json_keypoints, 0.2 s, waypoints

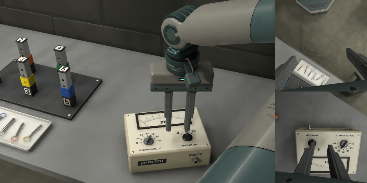R 492 -516 120, 0 1 -100, 40 92 1, 32. L 522 -9 368, 0 0 -100, 0 100 0, 128. Camera -50 -209 726, 72 -28 -63, -38 -92 -3
{"right": {"points": [491.2, -516.7, 240.0, 481.2, -539.6, 119.8, 502.0, -492.0, 120.2]}, "left": {"points": [522.5, -9.3, 488.2, 522.2, 64.9, 368.3, 522.2, -83.1, 368.1]}}

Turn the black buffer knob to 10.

{"right": {"points": [484.1, -539.2, 235.1, 476.7, -564.4, 115.2, 491.5, -514.6, 115.1]}, "left": {"points": [522.3, -8.9, 488.2, 522.2, 65.2, 368.3, 522.2, -82.8, 368.1]}}
